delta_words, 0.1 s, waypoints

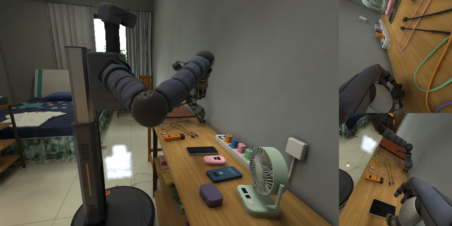R 113 176 748, -2 100 0, 6 0 100, 28, tips 15 17 124, 15 76 125, 7 44 74, -10 40 66, -21 39 60. L 252 404 1220, 49 86 16, -32 0 95, 16, tips 15 -24 124, 15 -67 125, 6 -44 68, -10 -40 61, -21 -40 55. Base. Camera 442, 1 28 96, 100 -3 0

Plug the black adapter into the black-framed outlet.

R right 16 down 15 away 44 tipnear 1 ccw 3 tipleft 2 open 1t500500500i500500500m500500500r500500500l501500500 L left 10 up 20 near 27 tipaway 2 cw 1 tipright 6 close 14t502477493i503522493m500500498r500500498l500500498 B500500500
